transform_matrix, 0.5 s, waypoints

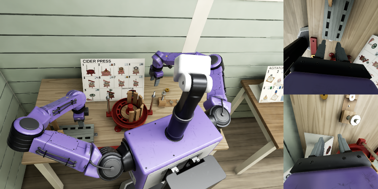R 580 -259 163, 0 0 -100, -100 0 0, 45. L 444 272 185, 0 -1 -100, 94 -33 0, 34. Base. Camera -198 320 1198, 53 -34 -78, -43 -90 9
right matrix: -0.001 -1.000 0.000 0.580 -1.000 0.001 -0.003 -0.259 0.003 0.000 -1.000 0.163; gripper: 0.045
left matrix: 0.330 0.944 -0.002 0.444 0.944 -0.330 -0.011 0.272 -0.011 0.002 -1.000 0.185; gripper: 0.034
base: 0.000 0.000 0.000

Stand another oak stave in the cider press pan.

right matrix: -0.001 -1.000 0.000 0.580 -1.000 0.001 -0.004 -0.259 0.004 0.000 -1.000 0.163
left matrix: 0.329 0.944 -0.002 0.463 0.944 -0.329 -0.003 0.392 -0.004 0.000 -1.000 0.150
